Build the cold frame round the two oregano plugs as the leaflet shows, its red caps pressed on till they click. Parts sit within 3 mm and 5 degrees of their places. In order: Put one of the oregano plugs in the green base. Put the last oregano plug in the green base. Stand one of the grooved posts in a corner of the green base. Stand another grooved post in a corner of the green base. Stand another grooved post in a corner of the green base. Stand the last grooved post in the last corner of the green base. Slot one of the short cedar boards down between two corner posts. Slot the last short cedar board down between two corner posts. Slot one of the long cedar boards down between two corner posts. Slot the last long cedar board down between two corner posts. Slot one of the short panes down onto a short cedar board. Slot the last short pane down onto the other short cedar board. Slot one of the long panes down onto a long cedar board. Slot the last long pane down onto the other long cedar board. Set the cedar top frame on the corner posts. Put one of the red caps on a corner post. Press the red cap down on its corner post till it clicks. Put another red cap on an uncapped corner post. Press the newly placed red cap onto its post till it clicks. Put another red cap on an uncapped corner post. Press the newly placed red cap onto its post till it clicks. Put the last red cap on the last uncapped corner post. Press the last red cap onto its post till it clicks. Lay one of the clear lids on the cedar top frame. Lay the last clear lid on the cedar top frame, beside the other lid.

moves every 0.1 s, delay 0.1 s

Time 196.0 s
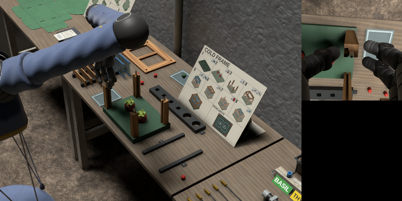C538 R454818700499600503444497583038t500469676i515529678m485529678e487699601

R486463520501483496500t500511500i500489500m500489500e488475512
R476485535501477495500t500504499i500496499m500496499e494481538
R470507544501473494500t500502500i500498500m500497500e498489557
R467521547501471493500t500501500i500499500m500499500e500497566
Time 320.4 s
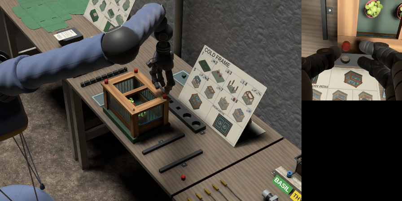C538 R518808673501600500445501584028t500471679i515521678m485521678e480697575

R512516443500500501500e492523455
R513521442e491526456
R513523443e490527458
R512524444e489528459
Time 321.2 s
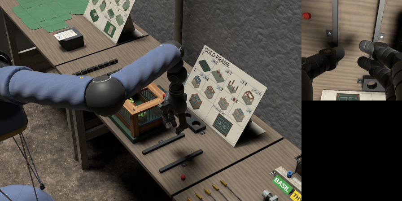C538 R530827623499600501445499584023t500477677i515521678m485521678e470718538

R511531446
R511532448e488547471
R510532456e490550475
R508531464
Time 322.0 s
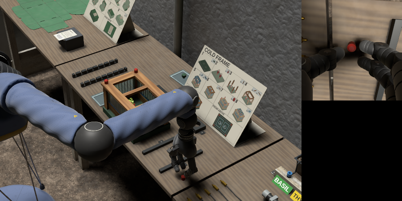C538 R538853591499600500445500584023t500477677i515521678m485521678e461746519

Re501500501
hold
hold
hold
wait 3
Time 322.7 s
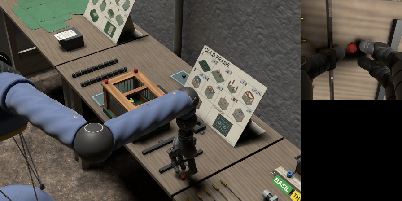C538 R538853591500600500445500584023t500477677i515521678m485521678e461748519

R499497501
hold
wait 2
R499507500
R500515499t500504500i500496500m500496500e503510502
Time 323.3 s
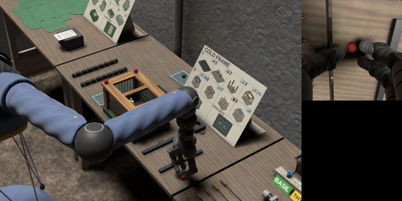C538 R538853591500600500445500584023t500477677i515521678m485521678e461747519

R500517499t500505500i500495500m500495500e503510502
R499513500t500505500i500495500
R498505501t500505500i500495500m500495500
Rt500505500i500495500m500495500
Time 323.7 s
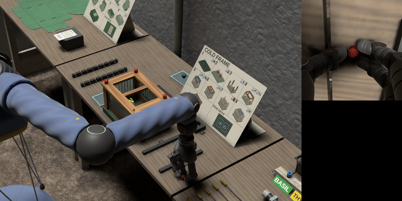C538 R539860591500600499445500584014t500481677i515517678m485517678e462750519

Rt500505500i500495500m500495500
R499498500t500499500i500498500m500495500
Rt500502499i500498499m500499499
Rt500504499i500497499m500498499
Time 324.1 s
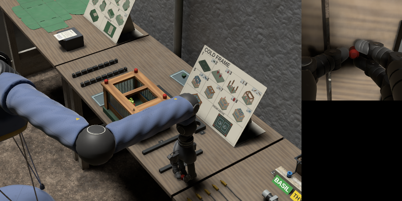C538 R538860591500600500445500584008t500484677i515514679m485513679e462750519

Rt500505498m500500499
Rm500498499
R499496500i500497499
R499486501t500503499
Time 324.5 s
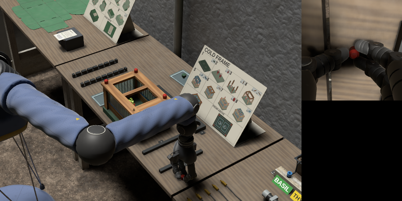C538 R539860591500600500445500584007t500485676i515514679m485514678e462750519

R498476503
R493470512
R489468521e503488504
R484466531e507479510
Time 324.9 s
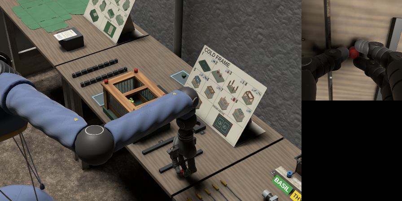C538 R537852593500600500445500584007t500485677i515514679m485513678e461749519

R478464540e509472514
R473465546500500500500e509469516
R470466546e509470518
R467467545e509472519
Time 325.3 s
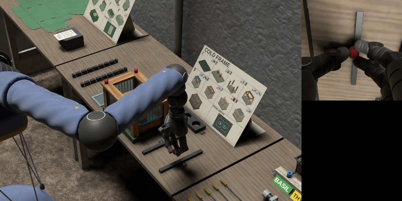C538 R529837609501600500445501584007t500485677i515514679m485513678e464738524

R465468545e509474519
R464468544e508474519
R461468542e507475519
R459468540e505476518
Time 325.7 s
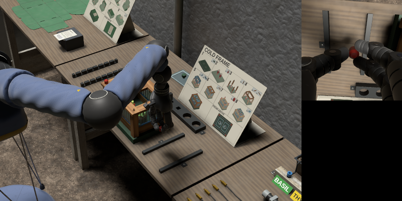C538 R514824629501600499445501584007t500485677i515514679m485513678e468725533

R457468538e505477519
R459471535e504478518
R462475531501501501500e501476517
R470485523e499479514
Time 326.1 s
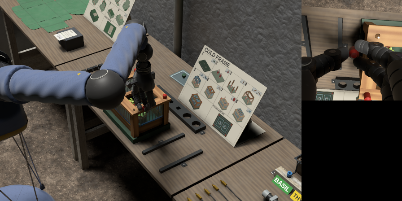C538 R497811645502600499445502584007t500485677i515514679m485513678e470713542

R481497514e499487508
R490503507e500496503
Re499501498
hold
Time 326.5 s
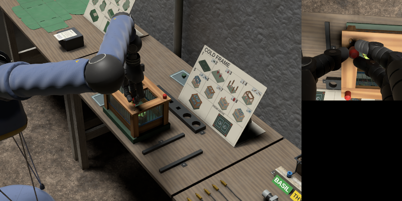C538 R488808652501600499446501584007t500485677i515514679m485513678e470705547

hold
R498499500
R498506497500499500500
R497512494
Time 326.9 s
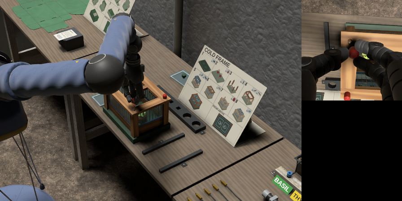C538 R488808652501600500446500584007t500485677i515514679m485513678e469705547

R498513494
R498511496
R498509498
R498507500
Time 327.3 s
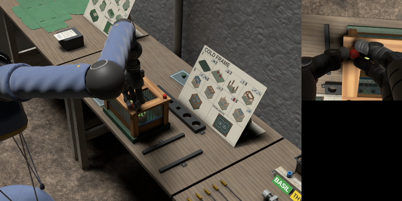C538 R487814649500600500445500584007t500485677i515514679m485513678e470709545

R498504500
hold
hold
hold
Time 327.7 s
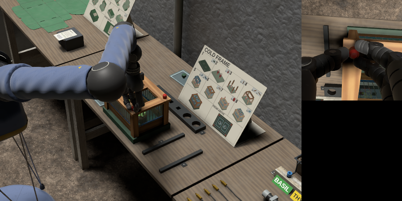C538 R487817649500600500445500584007t500485677i515514679m485513678e471710545

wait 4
Rt500502500i500498499m500499500
R498498500t500499500i500499500m500499500
Rt500498500i500502500m500502500
Rt500497500i500503500m500503500
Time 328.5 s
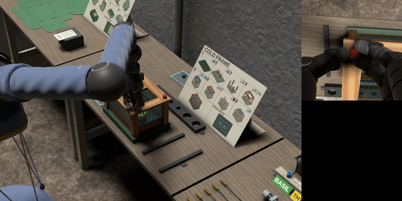C538 R487817649500600500445500584008t500484677i515514679m485514678e471710544

Rt500496500i500505500m500505500
R499497501t500495500i500506500m500506500
R499492501499500501500t500497500
R498487501
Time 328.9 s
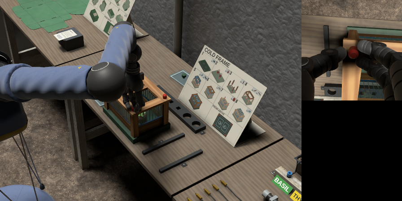C538 R487816649500600500445500584018t500479677i515519679m485519678e471710544

R496485506e498492502
R493486510e499490506
R491491513e502492509
R491498513e504496509
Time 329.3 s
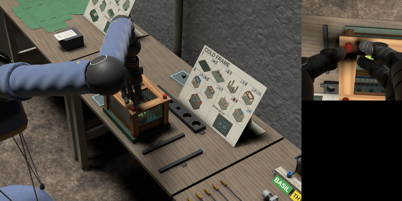C538 R485811652500600499445501584020t500478677i515521679m485521678e470706547

R494502509
R497504503
R499505499
R500506498
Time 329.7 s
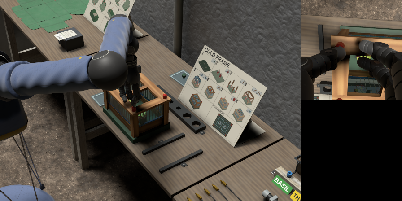C538 R484812655500600499445501584020t500479677i515521679m485521678e472704551

R500507498
R500509498t500497501
R500509498
Rt500494503
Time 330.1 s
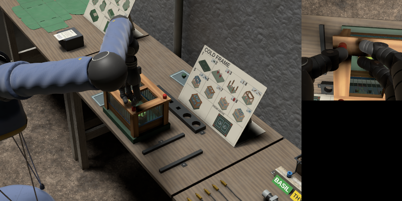C538 R484813654500600498445502584016t500483674i515521679m485521678e472705550

Rt500492504
Rt500491504
R498508500t500490505
R499510499t500489505
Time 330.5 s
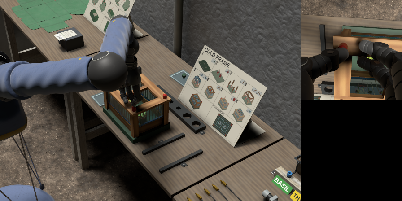C538 R485813654500600498445502584016t500483674i515521679m485521678e472705550

R499512498t500489505
R499512498t500487506
hold
Rt500485507
Rt500484507
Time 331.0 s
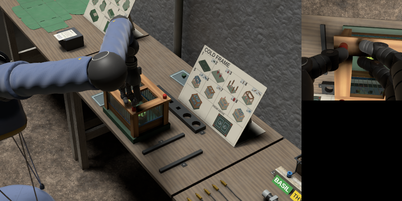C538 R485813653501600498445502584016t500483674i515521679m485521678e472705551

Rt500483507
R498511499t500482507
R496503502t500481507
R495494504t500477506i500503499m500504500e497501495
R495485506t500477504i500506500m500506500e496496497
R492477511502502501500t500492500i500505500e496491501
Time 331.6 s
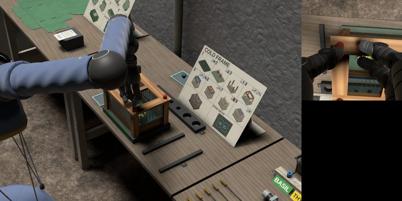C538 R484812655500600498445502584030t500469680i515521678m485521678e472704551

R484477527501504500500t500508497e501481517
R477483543500505500500t500513496e508476538
R473490554500506500500t500510497e512477550
R472496558500508500500t500505498e513481554
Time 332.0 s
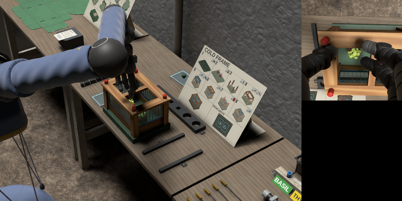C538 R478804665500600499450501586037t500467679i515526678m485526678e472695561

R471500558501509501500e512485556
R471501557501509501500e511488557
R471504557501510500500e510492559
R470508558501510500500e510497561
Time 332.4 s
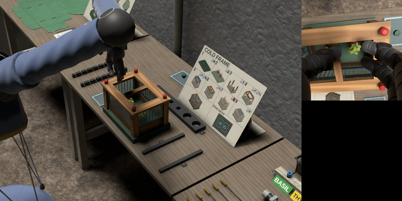C538 R466803691500600498461501592033t500472677i515526678m485527678e477686588

R471515557501510500500e510503562
R474522554501510500500e510509561
R477534547501510501500e512518557
R481543540502510500500e514526552
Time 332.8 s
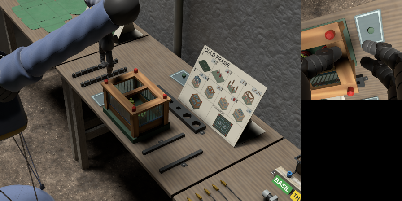C538 R454810715500600498476502597033t500472677i515526678m485527678e480685618

R487553527502509500500e516534543
R492559516501508500500e518540533
R497557506501506500500e517540521
R500550499501505500500e515536511
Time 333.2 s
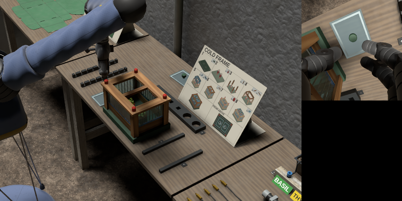C538 R448832728499600499489501599033t500472677i515526678m485527678e486697639

R501536497
R500523497501502499500
R499511498
R499502500
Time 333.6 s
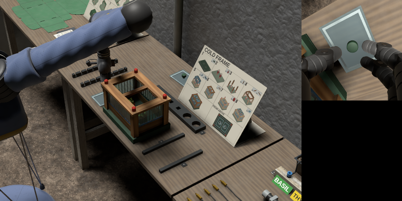C538 R449849728499600499494501600033t500472677i515526678m485527678e490709643

hold
hold
R499508500
R500516499t500504500i500495500m500496500
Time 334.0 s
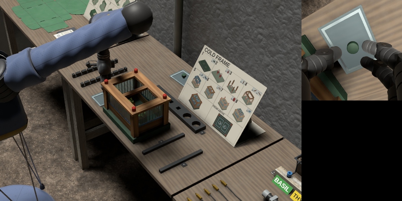C538 R449850728499600500495500600033t500472677i515526678m485527678e491710643

R500517500t500505500i500494500m500495500
R499512500500500499500t500505500m500495500e502508505
R498506500t500505500i500494500m500495500e501503503
Rt500505500i500494500m500495500
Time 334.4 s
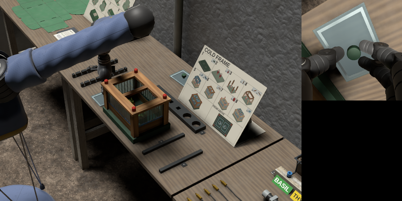C538 R449857727500600499494501600023t500476677i515521678m485522678e492714646

Rt500505500i500494500m500495500
Rt500505500i500494500m500495500
Rt500500499i500499499m500495500
Rm500498500
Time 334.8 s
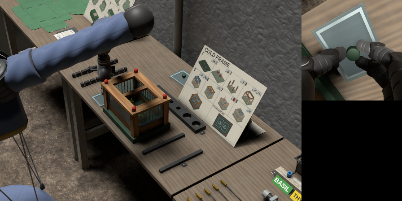C538 R449857727500600500495500600014t500481677i515517679m485517678e492714646

Rt500504498i500495498m500498499
Rt500508498i500493498m500497498
R499497500
R499487500
R498476501
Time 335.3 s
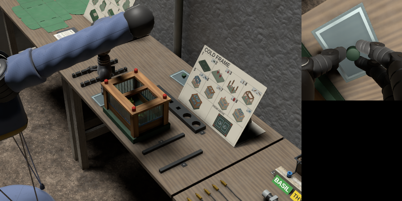C538 R449857727500600500495500600013t500481676i515516678m485516678e492714646

R497464504e493477491
R496453506m500496499e489470491
R497445505t500507498i500493498e488467486
R499441502t500508497i500492497m500495498e487467480
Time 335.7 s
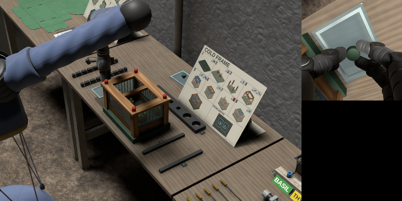C538 R449842729500600500495500600012t500481677i515516679m485516678e488704642

R505440497e487467473
R511441491e487470467
R518447482e489475459
R525455474e491482454
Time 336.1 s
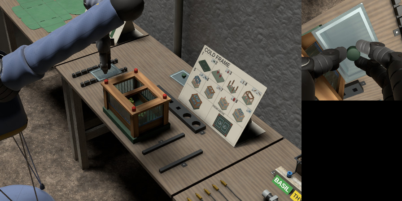C538 R451817727500600500494500600012t500482676i515516679m485516678e482689631

R531464467e494489450
R536473462e496496449
R538483459e497502450
R537493459499501500500e499508454
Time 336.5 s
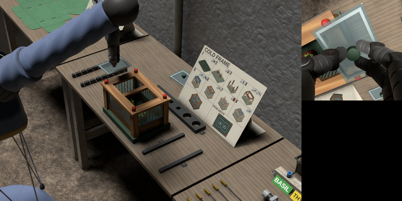C538 R465801713500600500494500600012t500482676i515516679m485516678e479683609

R531509466e503514466
R522522476e507517480
R511523488
R502518496
